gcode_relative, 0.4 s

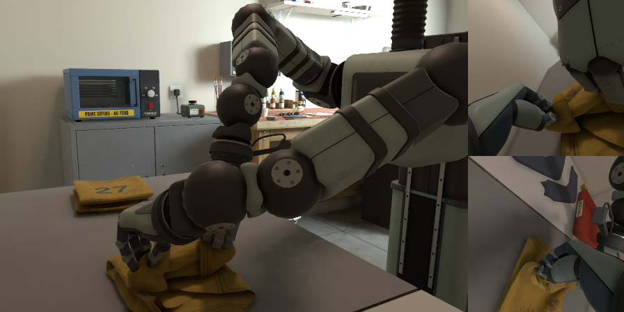R 525 64 74, 1 -35 -94, 50 81 -29, 0, tips 13 37 104, 17 48 105, 4 45 106, -10 41 102. L 645 62 72, 1 -40 -92, -40 84 -37, 1, tips 13 -31 105, 18 -43 105, 7 -45 106, -11 -38 102. Base. Camera 793 560 310, -49 -85 -19, -87 50 1

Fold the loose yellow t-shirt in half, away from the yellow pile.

T1 G91 G1 X0.4 Y1.7 Z-0.4 A0.0 B0.0 C0.3 S0.0
T2 G91 G1 X0.2 Y1.0 Z-1.1 A-0.3 B-0.1 C0.0 S0.0
